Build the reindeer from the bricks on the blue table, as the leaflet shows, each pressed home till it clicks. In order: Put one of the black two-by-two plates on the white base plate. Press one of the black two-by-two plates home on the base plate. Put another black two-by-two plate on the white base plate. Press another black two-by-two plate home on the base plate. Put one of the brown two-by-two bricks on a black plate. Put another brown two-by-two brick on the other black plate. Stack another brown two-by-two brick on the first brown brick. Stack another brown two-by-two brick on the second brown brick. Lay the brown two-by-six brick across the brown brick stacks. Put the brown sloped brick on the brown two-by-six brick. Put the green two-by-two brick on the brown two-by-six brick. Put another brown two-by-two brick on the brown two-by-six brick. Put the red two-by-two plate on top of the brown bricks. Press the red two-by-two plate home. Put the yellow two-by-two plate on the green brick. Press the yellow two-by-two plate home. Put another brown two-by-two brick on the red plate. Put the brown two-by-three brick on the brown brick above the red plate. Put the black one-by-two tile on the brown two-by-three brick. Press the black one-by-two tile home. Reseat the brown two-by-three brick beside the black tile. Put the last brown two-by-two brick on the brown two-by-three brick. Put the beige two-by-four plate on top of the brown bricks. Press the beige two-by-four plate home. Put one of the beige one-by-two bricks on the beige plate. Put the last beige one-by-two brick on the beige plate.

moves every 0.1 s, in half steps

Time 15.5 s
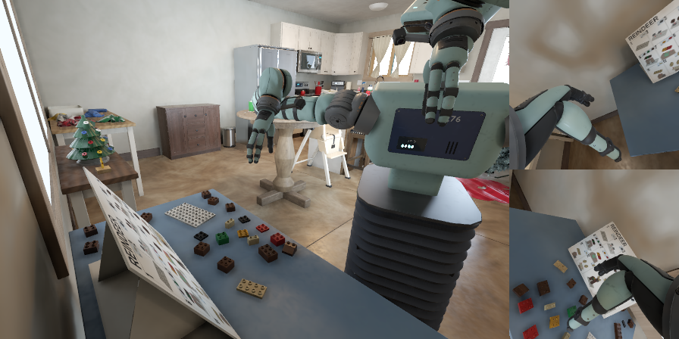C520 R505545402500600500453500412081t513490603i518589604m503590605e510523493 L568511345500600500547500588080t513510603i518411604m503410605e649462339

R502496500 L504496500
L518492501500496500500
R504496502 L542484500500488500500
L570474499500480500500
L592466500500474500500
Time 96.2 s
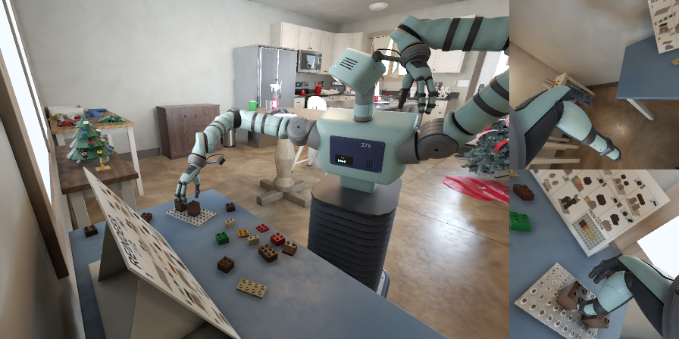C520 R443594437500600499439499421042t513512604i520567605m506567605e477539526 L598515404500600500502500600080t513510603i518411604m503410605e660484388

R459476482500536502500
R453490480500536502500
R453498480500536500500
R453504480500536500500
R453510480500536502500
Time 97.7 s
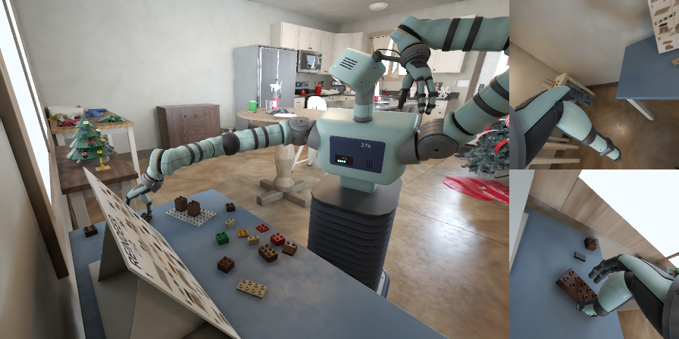C520 R406603421501600500400501505042t513512604i520567605m506567605e475557481 L597515403500600500502500600080t513510603i518411604m503410605e660484389

hold
hold
hold
hold
hold
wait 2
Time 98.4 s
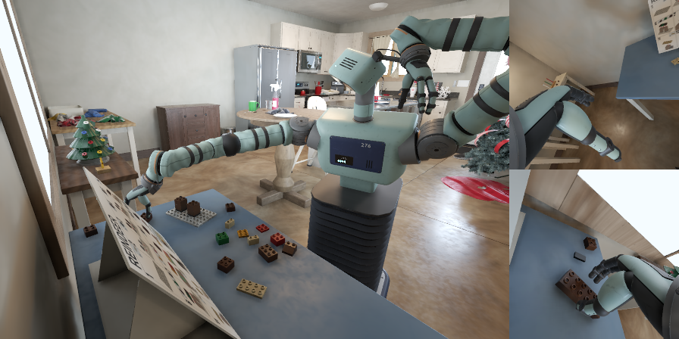C520 R406603421500600500400500505042t513512604i520567605m506567605e475557480 L597515404500600500502500600080t513510603i518411604m503410605e660484389

R502498506
R500506510
R500516508
R502524504t500502500i500499500m500499500
R504524502t500501500
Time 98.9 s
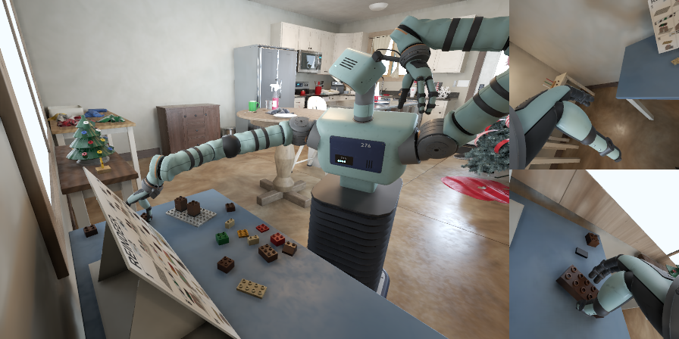C520 R405608422500600500400500505041t513513604i520566605m506566605e476559480 L597515404500600500502500600080t513510603i518411604m503410605e660484389

R504518502
Rm500499500
hold
R504496502t500503500i500497500m500497500
Rt500505500i500495500m500495500
Ri500495500m500495500
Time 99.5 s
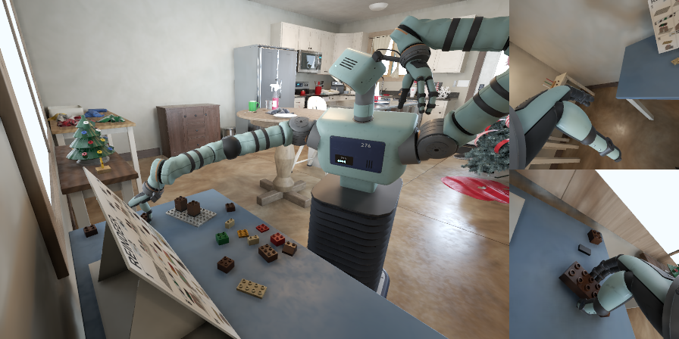C520 R405610422500600500400500505036t513515604i520563605m506563605e476561480 L597515404500600500502500600080t513510603i518411604m503410605e660484389

Rt500504500i500495500m500495500
Rt500503500i500495500m500495500
Rt500499500i500495500m500495500
Rt500505499i499497499m500497499
Rt501518496i499493498m499493497
Rt503530490i498488496m499488494
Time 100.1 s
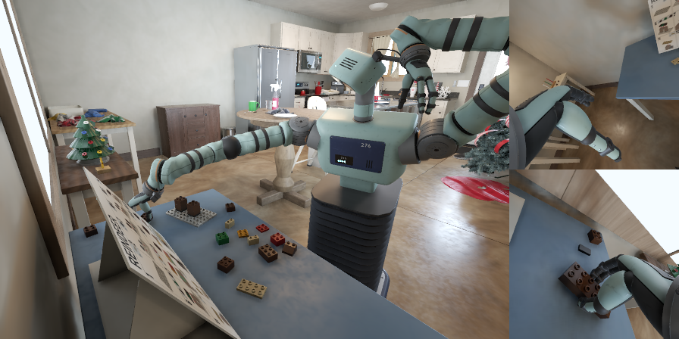C520 R405610422500600500400500505028t513518604i520558605m505558605e476561480 L597515404500600500502500600080t513510603i518411604m503410605e660484389

Rt503532488i498486496m499486494
Rt503532488i498484495m500485494
Rt503531488
hold
hold
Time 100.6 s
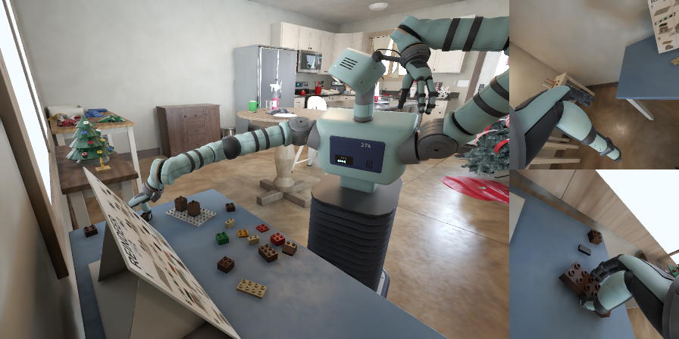C520 R405610422500600500400500505026t513519604i520558605m506558605e476561480 L597515404500600500502500600080t513510603i518411604m503410605e660484389

R506474502500498500500
R510452504500492500500
R520448511500482500500
R529456517500470500500e485478559
R535464522500464500500
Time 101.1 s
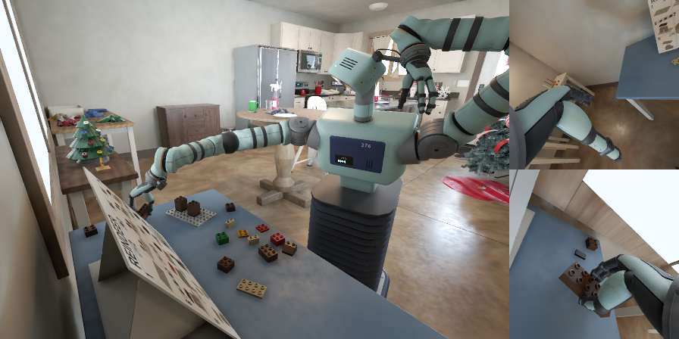C520 R408602424500600500400500495026t513519604i520558605m506558605e473556490 L597515404500600500502500600080t513510603i518411604m503410605e660484389

R541470524500464500500
R543474526500464500500
R543476526500464498500
R545478524500464498500
R545478524498464498500
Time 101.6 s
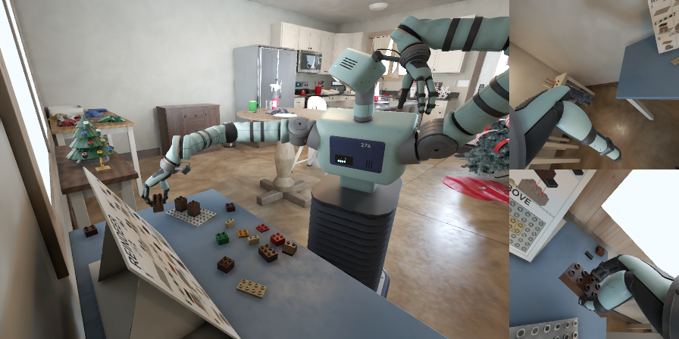C520 R419595431499600500409499459026t513519604i520558605m506558605e473550509 L597515404500600500502500600080t513510603i518411604m503410605e660484389

R545480526498464498500
R547482526500462498500
R547482526500462498500
R545484526500464498500
R545490526500464500500
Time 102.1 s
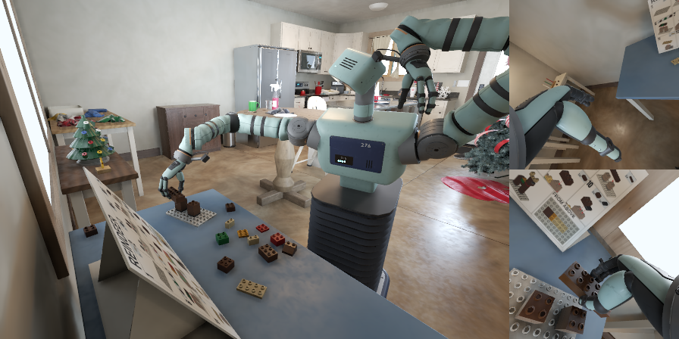C520 R431591437500600499428500431026t513519604i520558605m506558605e476542523 L597515404500600500502500600080t513510603i518411604m503410605e660484388

R545498526500464500500
R535510520500468498500
R523522513498476498500
R512516509498486498500
hold
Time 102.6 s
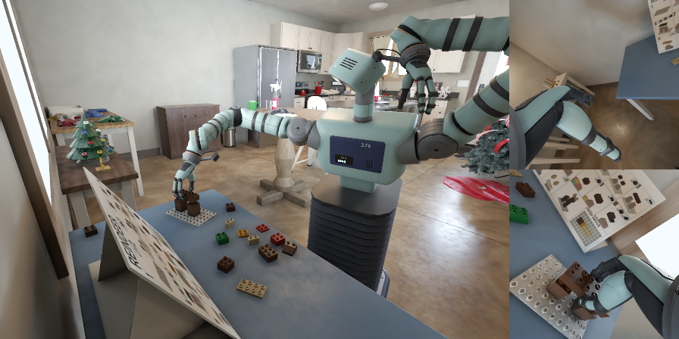C520 R439594442501600499447499415026t513519604i520558605m506558605e479537529 L597515404500600500502500600080t513510603i518411604m503410605e660484388

hold
hold
R502502500502500500500
R502508500
R502506500502502500500
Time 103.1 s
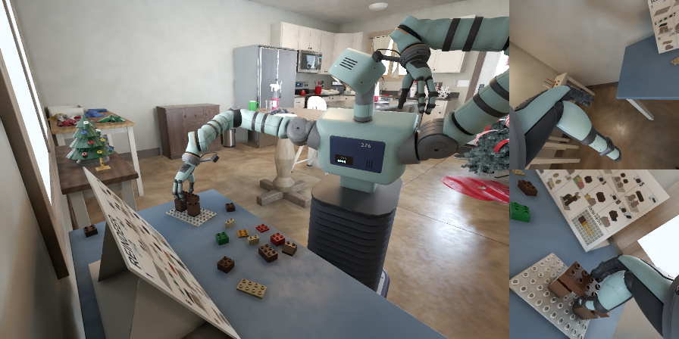C520 R439596442501600500447500415026t513519604i520558605m506558605e478537529 L597515404500600500502500600080t513510603i518411604m503410605e660484388

R504504502
R502500502500500502500
R502498500
hold
R504498502
hold
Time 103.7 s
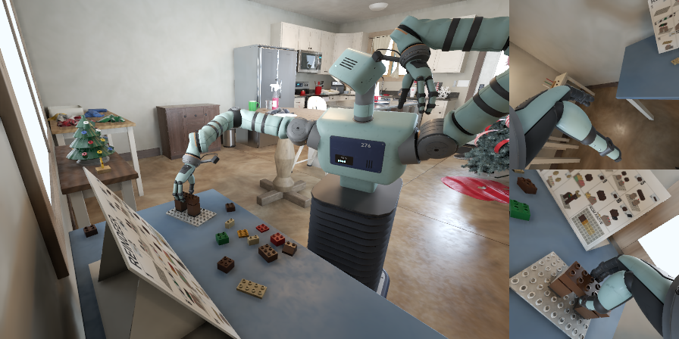C520 R439597442500600500447500415026t513520604i520558605m506558605e478538529 L597515404500600500502500600080t513510603i518411604m503410605e660484388

R502500500
hold
hold
hold
R504502500
R504506500
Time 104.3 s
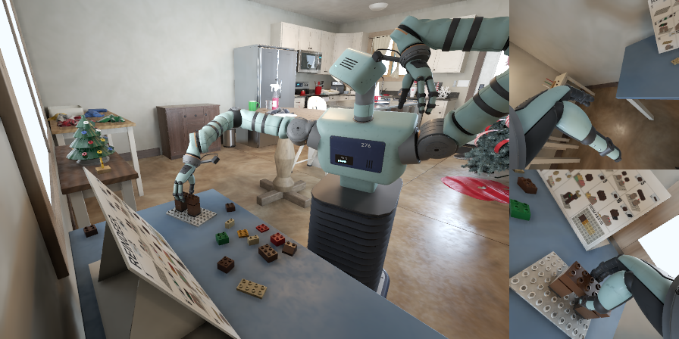C520 R439597442500600500447500415026t513520604i520558605m506558605e478538529 L597515404500600500502500600080t513510603i518411604m503410605e660484388

R504514502498500500500
R504520502
R502526500
R502530500502500500500
hold
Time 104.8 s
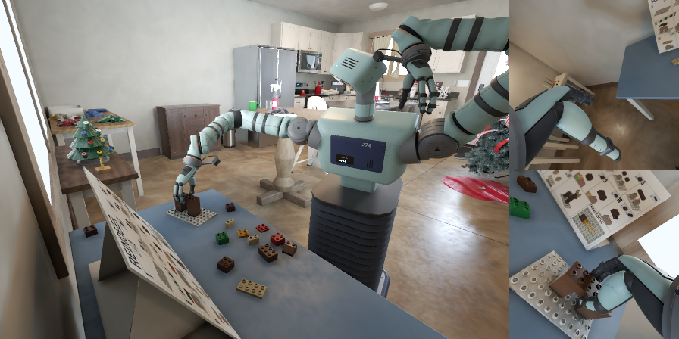C520 R439598442499600499447498415025t512519604i520557605m506557605e478539529 L598515404500600500502500600080t513510603i518411604m503410605e660484388

R502522502
R502508502
R502496502
R502494502
hold
